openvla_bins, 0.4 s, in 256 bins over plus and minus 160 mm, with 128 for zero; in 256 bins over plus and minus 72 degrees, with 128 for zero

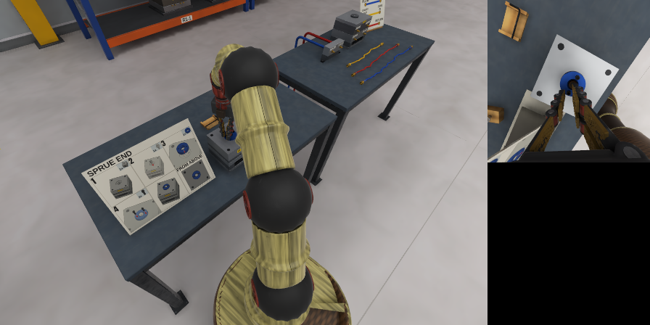R -77 -129 1044, 0 61 79, 95 25 -19, 16. Camera 910, 0 -62 -79

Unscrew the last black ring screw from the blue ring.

128 127 127 128 153 160 31
